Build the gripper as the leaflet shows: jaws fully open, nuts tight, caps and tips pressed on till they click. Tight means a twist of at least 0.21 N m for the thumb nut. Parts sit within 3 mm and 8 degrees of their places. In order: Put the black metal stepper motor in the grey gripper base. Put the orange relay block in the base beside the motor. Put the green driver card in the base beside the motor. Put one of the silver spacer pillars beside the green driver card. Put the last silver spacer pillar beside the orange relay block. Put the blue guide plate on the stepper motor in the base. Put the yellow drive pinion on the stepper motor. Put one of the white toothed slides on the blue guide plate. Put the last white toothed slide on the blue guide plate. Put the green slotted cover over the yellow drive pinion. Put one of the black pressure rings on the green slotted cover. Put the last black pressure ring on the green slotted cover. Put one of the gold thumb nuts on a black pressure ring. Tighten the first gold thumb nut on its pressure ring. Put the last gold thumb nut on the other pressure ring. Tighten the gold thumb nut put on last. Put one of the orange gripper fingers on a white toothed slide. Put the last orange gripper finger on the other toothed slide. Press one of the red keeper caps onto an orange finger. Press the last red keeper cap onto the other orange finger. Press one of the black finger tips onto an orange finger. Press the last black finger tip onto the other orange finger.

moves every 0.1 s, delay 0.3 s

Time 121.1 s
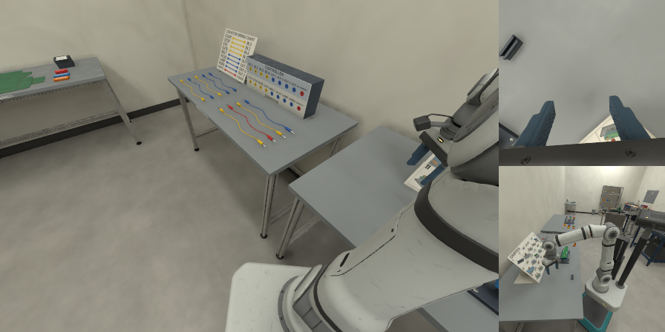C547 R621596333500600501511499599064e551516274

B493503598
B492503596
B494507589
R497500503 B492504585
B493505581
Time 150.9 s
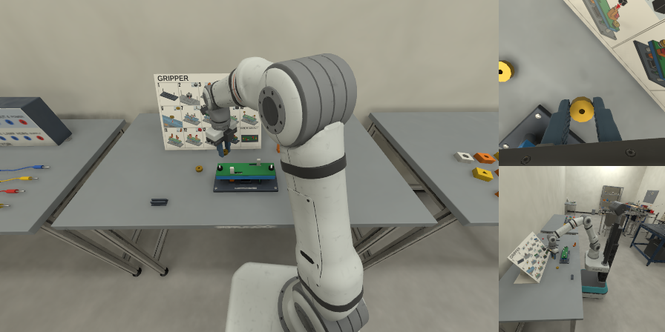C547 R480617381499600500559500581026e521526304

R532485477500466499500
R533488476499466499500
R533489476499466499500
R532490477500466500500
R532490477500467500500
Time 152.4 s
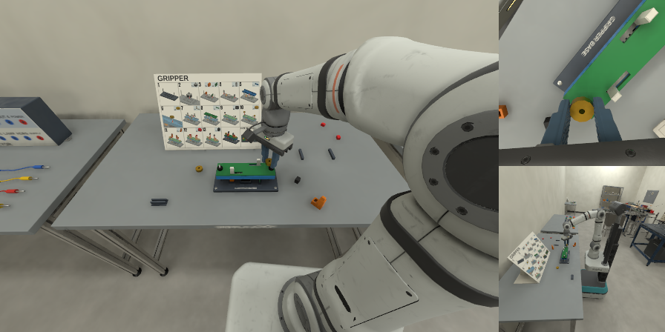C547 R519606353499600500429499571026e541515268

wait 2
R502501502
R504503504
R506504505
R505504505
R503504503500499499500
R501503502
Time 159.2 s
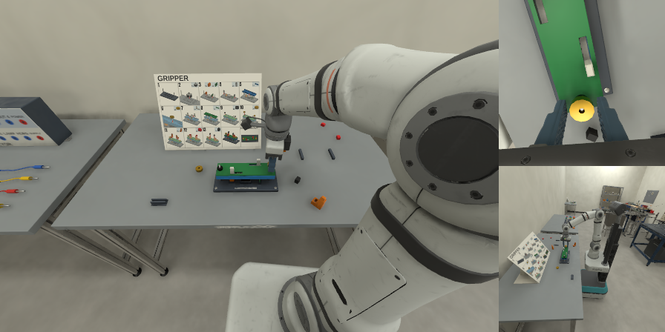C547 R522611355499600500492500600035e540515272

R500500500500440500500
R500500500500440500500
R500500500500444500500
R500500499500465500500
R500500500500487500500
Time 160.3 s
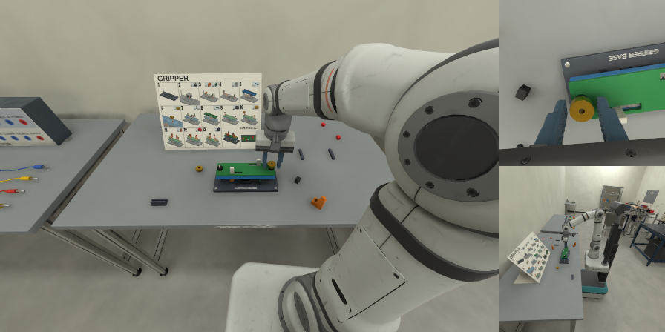C547 R522611355499600499400499507035e540515272

R500500500500504500500
R500500500501524500500
R500500500501546500500
R500500500500558500500
R500500500500560500500
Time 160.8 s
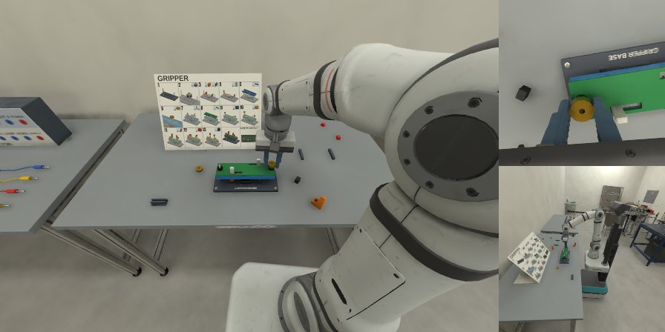C547 R522611355499600499401499514026e540515272

R500500500500560500500
R500500500500560500500
R500500500500560500500
R500500500500560500500
R501500500500560500500
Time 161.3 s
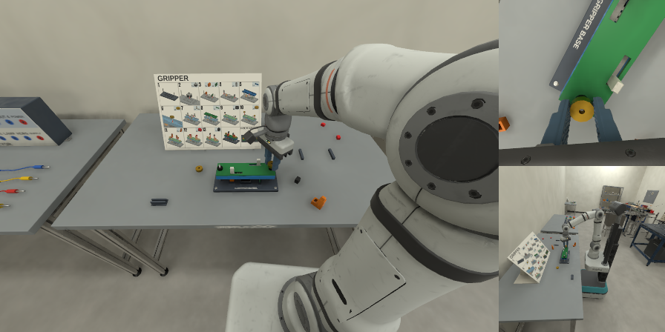C547 R522611355499600500463500593026e540515272

R501500500500560500500
R501500500500560500500
R501500500500560500500
R501500500500560500500
R501500500500560500500
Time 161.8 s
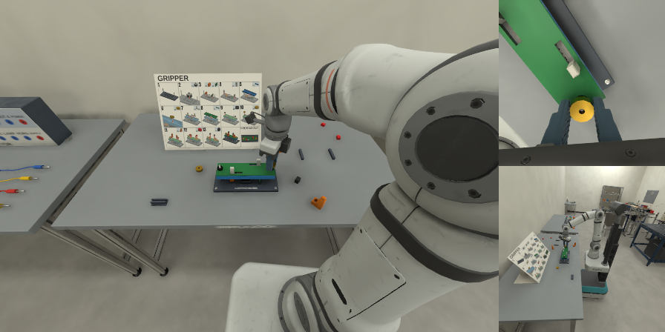C547 R522611355499600500567500575026e540515272

R501500500500560500500
R501500499500560500500
R501500499500560500500
R501500499500560500500
R501500499500560500500
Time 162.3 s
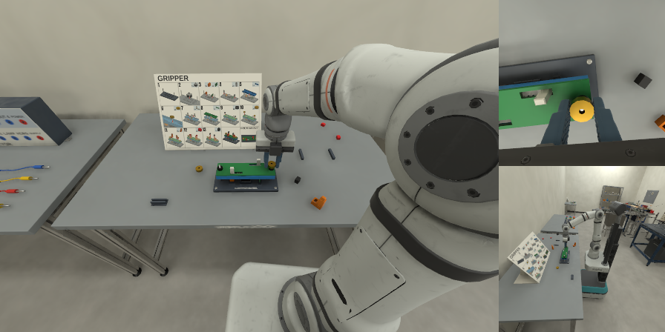C547 R522611355499600500597501474026e540515272

R501500499500560500500
R501500499500560500500
R500500499500560500500
R500500499500561500500
R500500499500561500500
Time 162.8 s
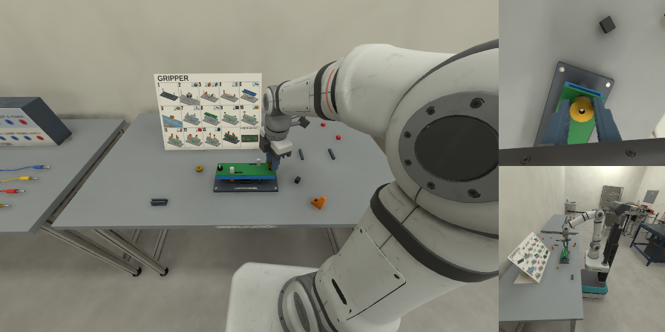C547 R522611355499600500520500402026e540515272

R500500499500560500500
R500500499500556500510
R500500499500535500509
R500499500500513500500
hold
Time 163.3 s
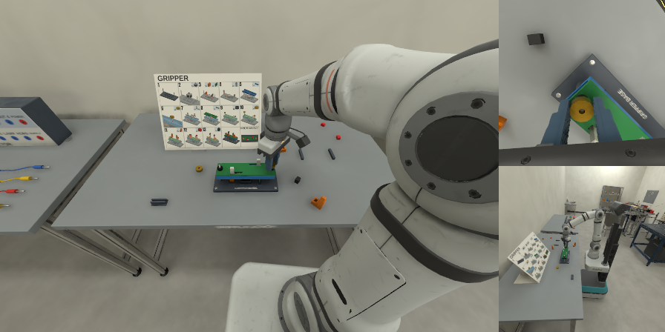C547 R522611355499600500421499438026e540515272

R500500500500496500500
R500500500500475500500
R500500500500453500500
R500500500500442500500
R500500500500440500500
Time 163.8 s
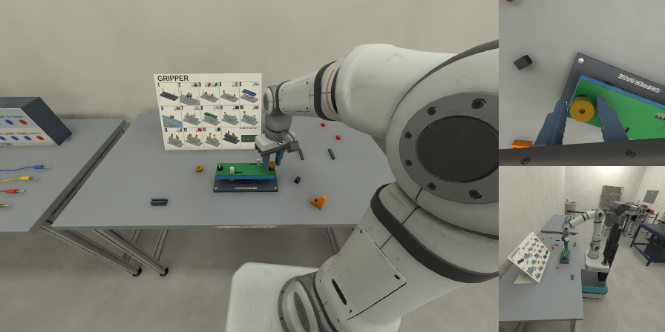C547 R522611355499600500413499451035e540515272

R501500500500440500500
R501500501500440500500
R500500501500440500500
R500500500500440500500
R500499500500440500500
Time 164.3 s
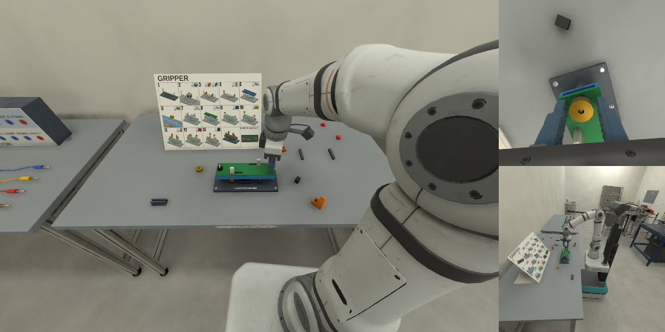C547 R522611355500600500501500400035e540515272

R500499500500440500500
R499500501500440500500
R499500500500440499500
R500500500500440499500
R500500500500440500500
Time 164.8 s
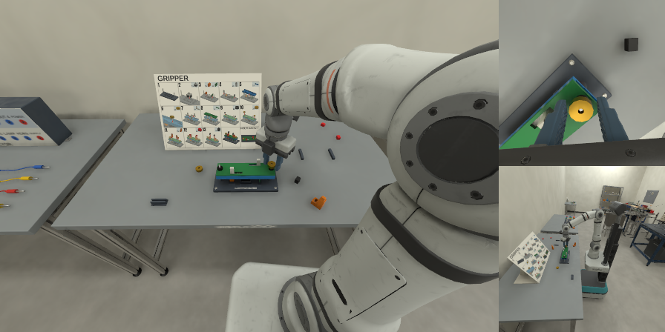C547 R522611355499600500590501456035e540515272

R500500500499440500500
R499500500500440500500
R499500500500440500500
R500500499500440500500
R500500499500440500500
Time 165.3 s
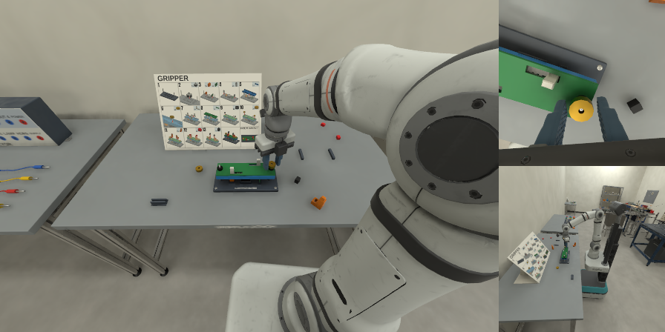C547 R522611355499600500572500569035e540515272

R500499499500440500500
R500499500500440500500
R500500500500440500500
R500500500500440500500
R500500499500440500500
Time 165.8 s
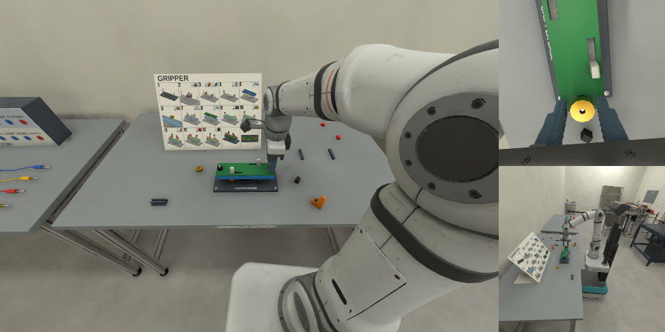C547 R522611355499600500481500598035e540515272

R501500500500440500500
R501500500500444500500
R500500500500465500500
R500500500500487500500
hold
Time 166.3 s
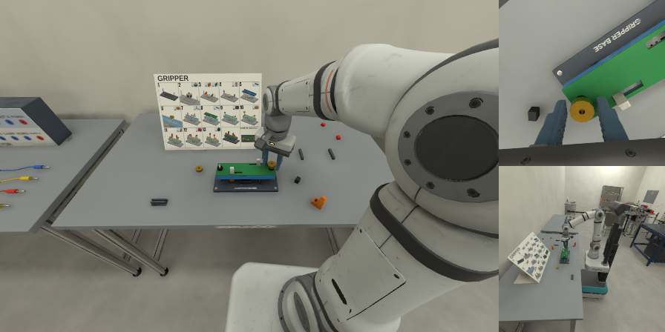C547 R522611355499600499404499528035e540515272

hold
R500499500500519500500
R499499500500535500480
R500500500501527500500
R500500500501510500500
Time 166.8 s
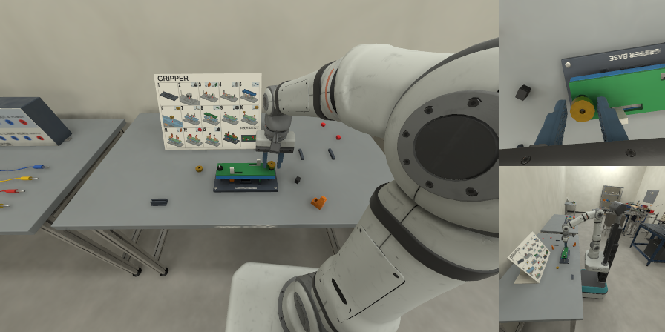C547 R522611355499600499400499510035e540515272

R500500499500502500500
R500500499499504500500
R500500499500523500500
R500500500500544500500
R500500500500555500500
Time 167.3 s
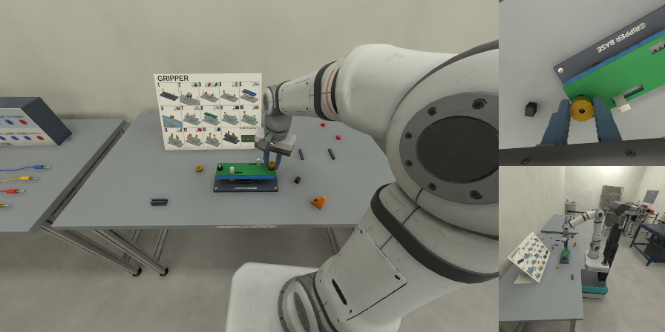C547 R522611355499600500409499541026e540515272

R500500500500557500500
R500500500500557500500
R500500500500557500500
R500500500500557500500
R500500500500558500500
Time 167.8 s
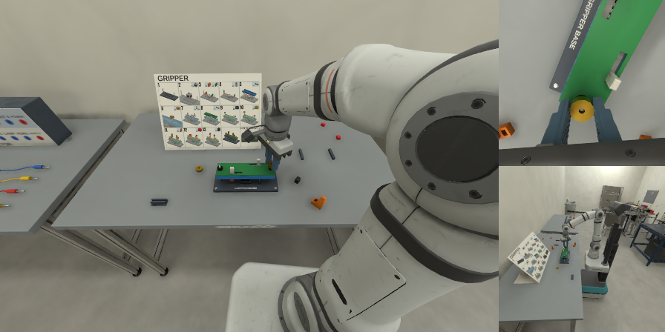C547 R522611355499600500470500595026e540515272

R500500500500558500500
R501500500500557500500
R501500500500557500500
R501500500500557500500
R501500500500557500500
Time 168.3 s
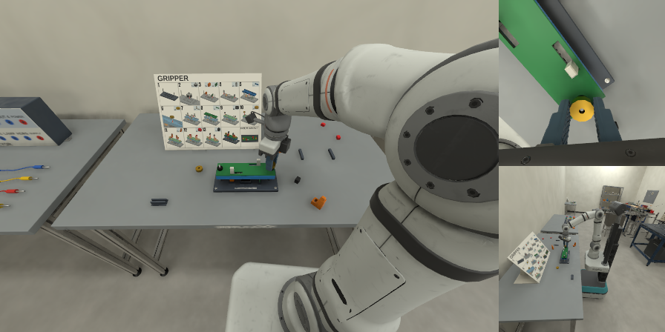C547 R522611355499600500569500573026e540515272

R501500500500557500500
R501500500500557500500
R501500499500558500500
R501500499500558499500
R501500499500557499500
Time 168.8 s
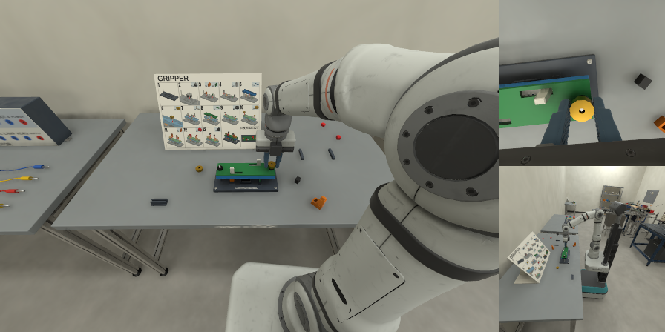C547 R522611355499600500597501476026e540515272

R501500499500557500500
R501500499500557500500
R501500499500557500500
R500500499500557500500
R500500499500557500500
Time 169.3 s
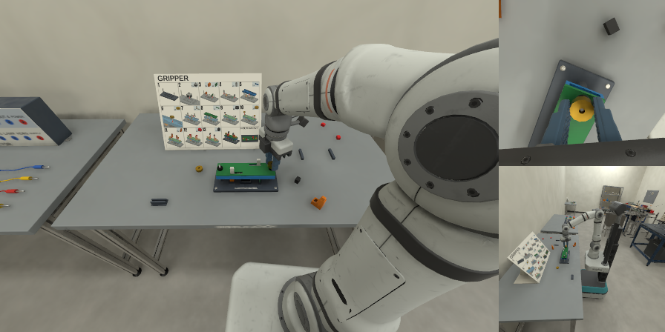C547 R522611355499600500527500404026e540515272

R500500499500557500500
R500500499500558500500
R500500499500554500510
R500500499500534500509
hold
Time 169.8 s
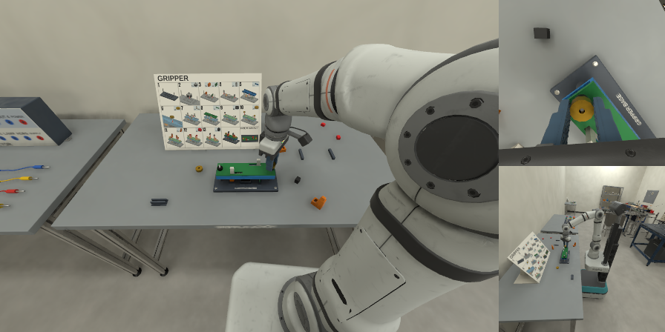C547 R522611355499600500430499429026e540515272

hold
R500500500500496500500
R500500500500476500500
R500500500500453500500
R500500501500442500500
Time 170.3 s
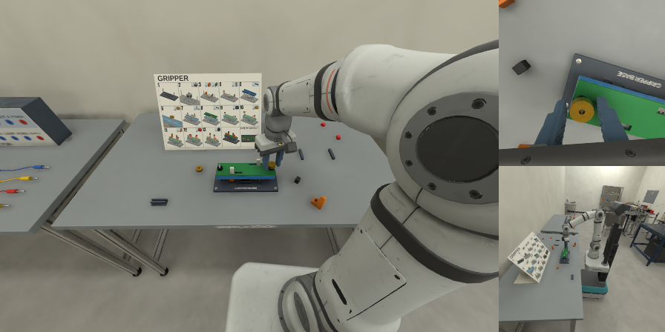C547 R522611355499600500407499462035e540515272

R501500501500440500500
R501500500500440500500
R500499500500440500500
R500499500500440500500
R500500501500440500500
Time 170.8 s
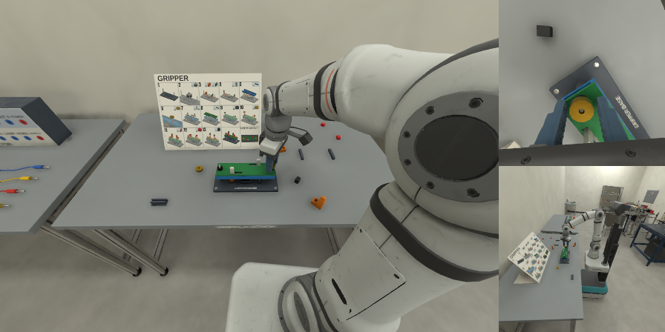C547 R522612355499600500472500404035e540515272

R500500500500440500500
R500500500500440500500
R500500500500440500500
R500500501500440500500
R499500500500440500500
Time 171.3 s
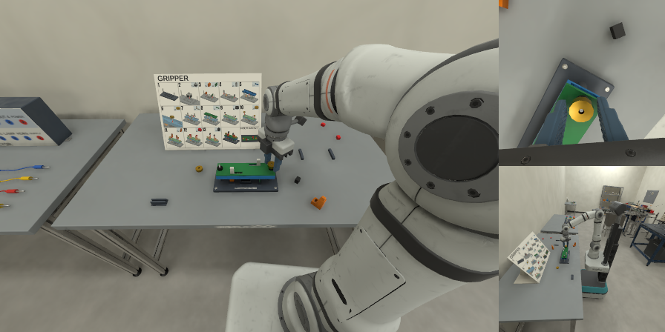C547 R522611355499600500573501432035e540515272

R499500500500440500500
R499500500500440499500
R500500500500440499500
R500499499500440500500
R500499499500440500500
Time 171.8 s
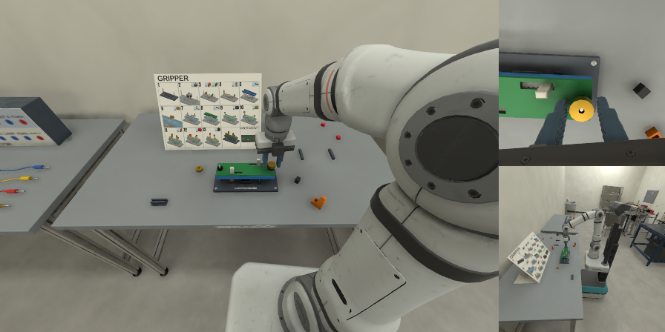C547 R522611355499600500594501535035e540515272

R500500500500440500500
R500500500500440500500
R500500500500440500500
R500500499500440500500
R500500499500440500500
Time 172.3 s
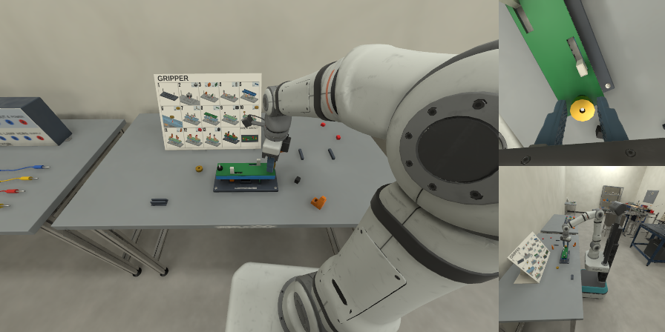C547 R522611355499600500511500599035e540515272

R500500500500440500500
R500500500500440500500
R500500500500444500500
R501499500500465500500
R500499500500487500500
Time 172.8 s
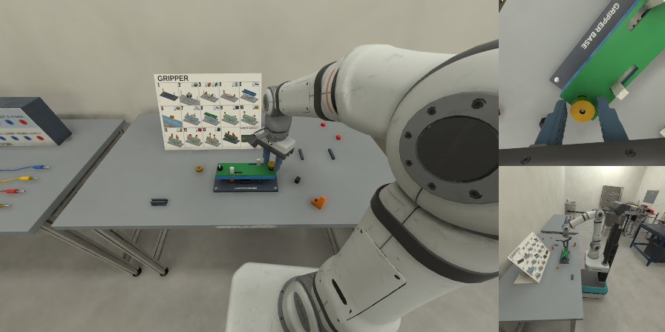C547 R522611355499600500416499554035e540515272

R500500500
hold
R500500500500500500480
hold
hold
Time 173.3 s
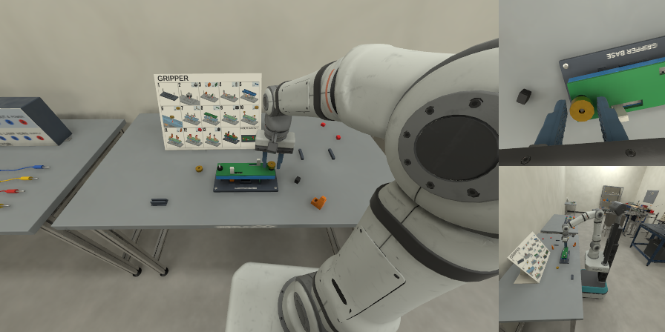C547 R522611355499600500401499514035e540515272

hold
hold
hold
R500500500500504500500
R500500500500525500500
R500500500500547500500
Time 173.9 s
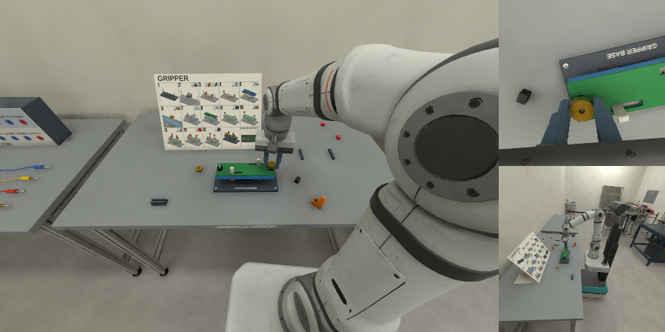C547 R522611355499600500401499514026e540515272

R500500500500558500500
R500500500500560500500
R500500500500560500500
R500500500500560500500
R500500500500560500500
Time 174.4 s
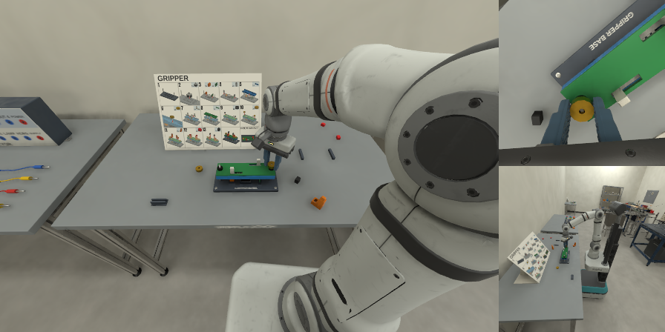C547 R522611355499600500432499573026e540515272

R501500500500560500500
R501500500500560500500
R501500500500560500500
R501500500500560500500
R501500500500560500500
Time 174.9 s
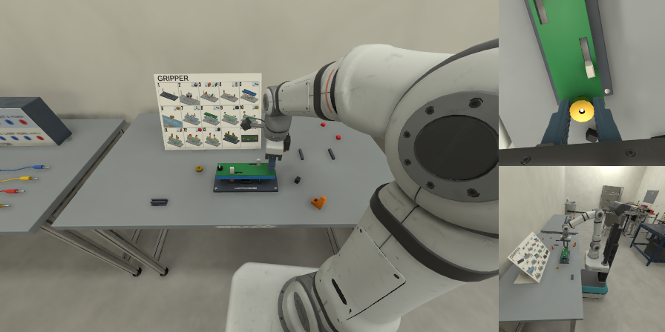C547 R522611355499600500535500594026e540515272

R501500500500560500500
R501500499500560500500
R501500499500560500500
R501500499500560500500
R501500499500560500500
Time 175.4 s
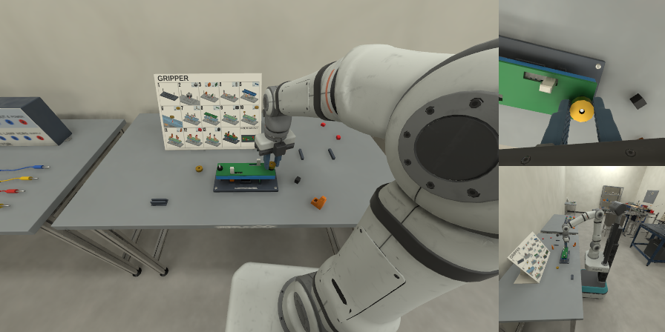C547 R522611355499600500599501510026e540515272

R501500499500560500500
R501500499500560500500
R500500499500560500500
R500500499500560500500
R500500499500560500500
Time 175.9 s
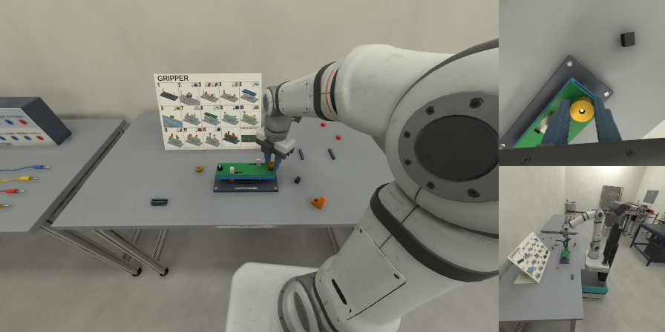C547 R522612355500600500554500416026e540515272

R500500499500560500500
R500500499500560500500
R500500499500560500500
R500500499500556500510
R500500499500536500509
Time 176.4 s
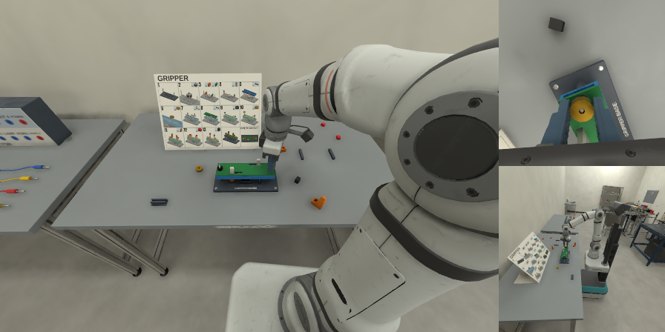C547 R522612355500600500449500414026e540515272

hold
R500500500500502500500
R500500501500496500500
R500499501500475500500
R500499500500453500500
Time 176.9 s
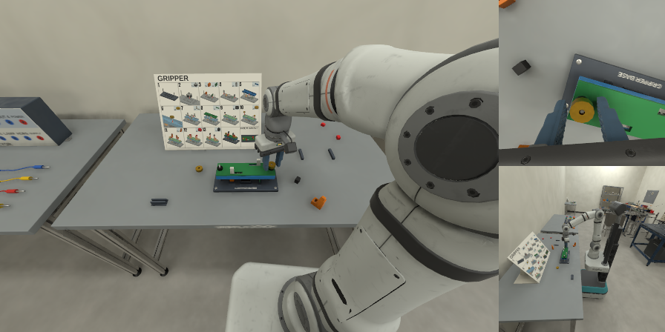C547 R522612355499600499407499463035e540515272

R500500500500442500500
R500500500500440500500
R500500500500440500500
R500500500500440500500
R500500501500440500500
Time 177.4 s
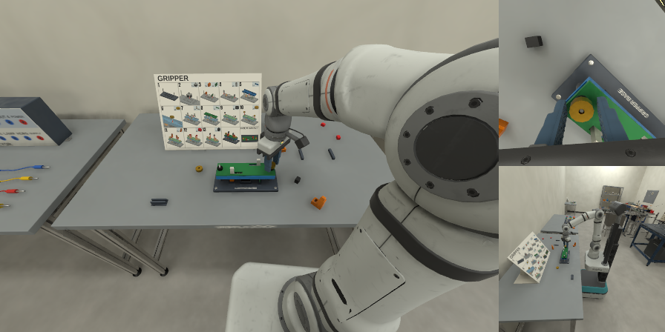C547 R522612355500600500451500413035e540515272

R500500501500440500500
R500500500499440500500
R500500500499440500500
R500500500500440500500
R500499500500440500500
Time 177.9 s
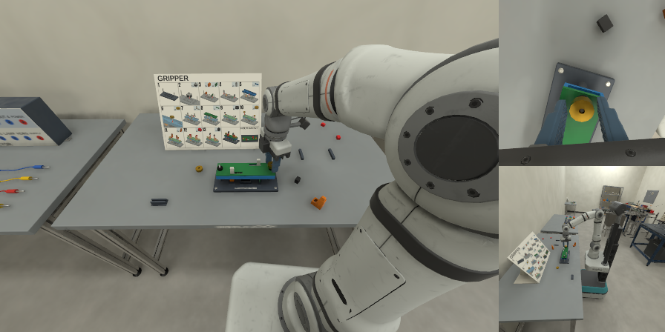C547 R522612355500600500556500417035e540515272

R500499500500440500500
R500500501500440500500
R500500500500440500500
R499500499500440500500
R499500499500440500500
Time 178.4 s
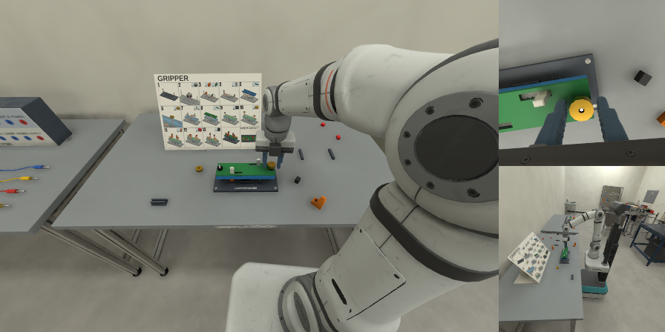C547 R522612355499600500599501514035e540515272

R500500500500440500500
R500500500500440500500
R500500500500440500500
R500500499500440500500
R500500499500440500500
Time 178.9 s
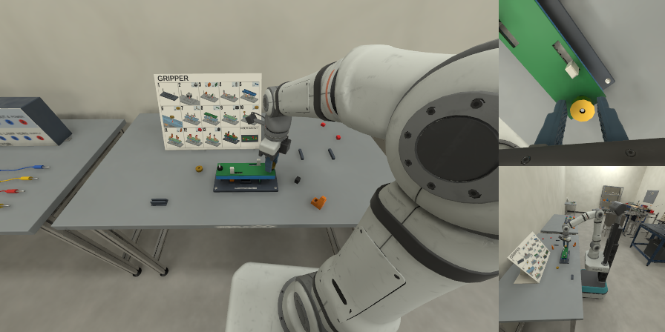C547 R522612355499600500521500598035e540515272

R500499500500440500500
R500499500500440500500
R501500500500440500500
R501500499500444500500
R500500500500465500500
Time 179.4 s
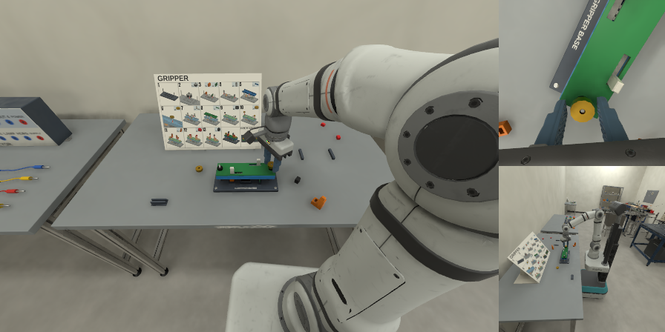C547 R522611355499600500430499571035e540515272

R500500500500487500500
R500500500
hold
R500500500500499500500
R500500500500492500500
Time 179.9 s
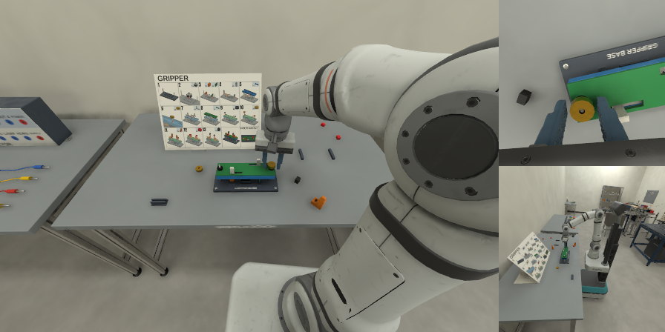C547 R522612355499600499401499514035e540515272

R500500500500485500480
R500499500500488500500
hold
R500500500
hold
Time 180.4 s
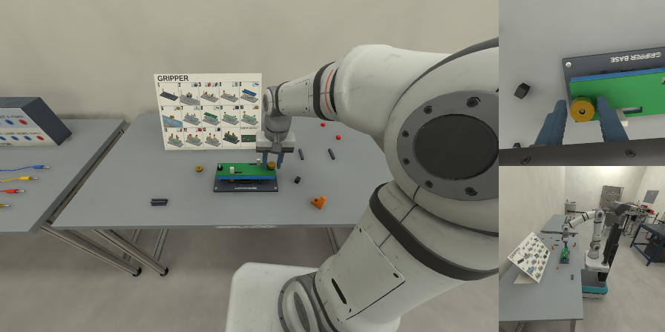C547 R522612355499600499400499499031e540515272

hold
R500500500500504500500
R500500500500525500500
R500500500501547500500
R500500500501558500500
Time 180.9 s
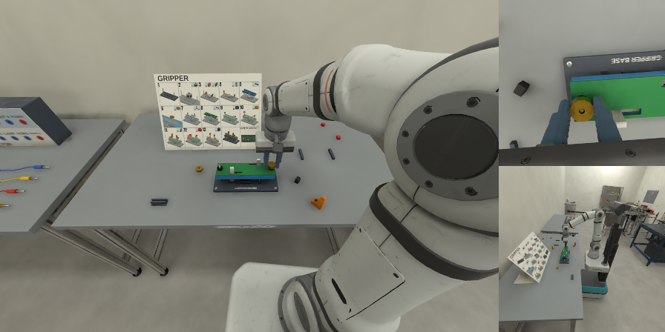C547 R522612355499600499400499505026e540515272

R500500500500560500500
R500500500500560500500
R500500500500560500500
R500500500500560500500
R501500500500560500500
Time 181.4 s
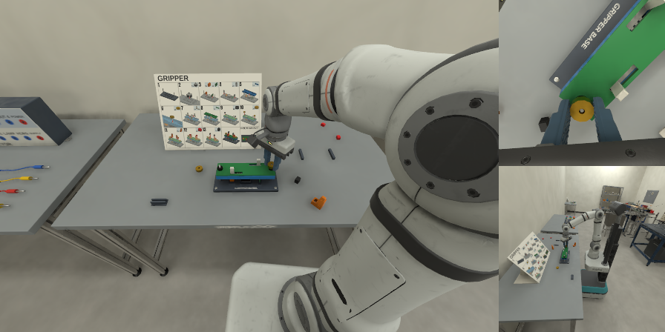C547 R522612355499600500456500590026e540515272

R501500500500560500500
R501500500500560500500
R501500500500560500500
R501500500500560500500
R501500500500560500500
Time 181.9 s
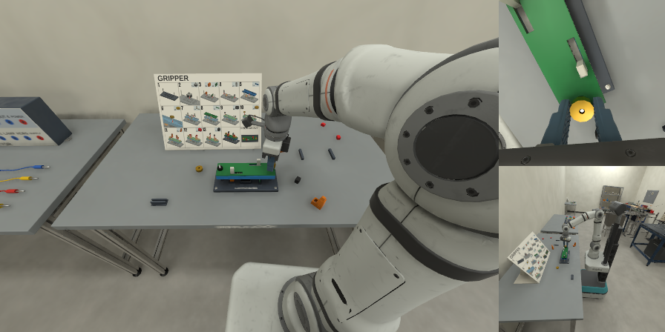C547 R522612355499600500551500586026e540515272

R501500499500560500500
R501500499500560500500
R501500499500560500500
R501500499500560500500
R501500499500561500500
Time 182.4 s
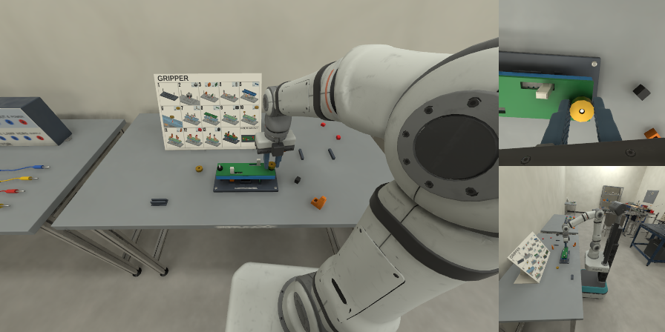C547 R522612355499600500600501493026e540515272

R501500499500561500500
R500500499500560500500
R500500499500560500500
R500500499500561500500
R500500499500561500500
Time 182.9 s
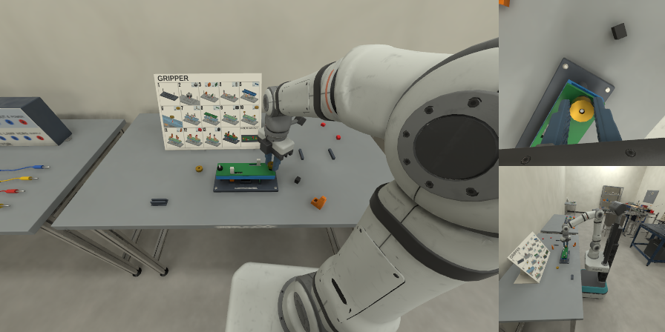C547 R522612355499600500539500408026e540515272

R500500499500561500500
R500500499500562500500
R500500499500557500500
R500500500500536500500
R500500500500514500500
